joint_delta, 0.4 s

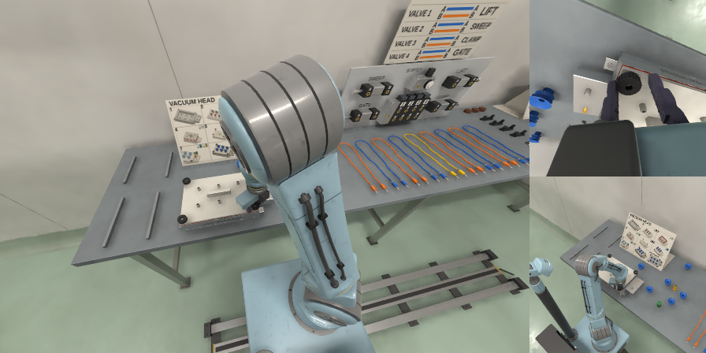R joints -58 19 -44 136 15 38 133, 371 117 78, 0 0 -100, -52 85 0, 39. Torso joints 499. Base. Camera 17 168 624, 65 -14 -75, -21 -98 0

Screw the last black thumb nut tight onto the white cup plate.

R547494555491468495356500 B500500500
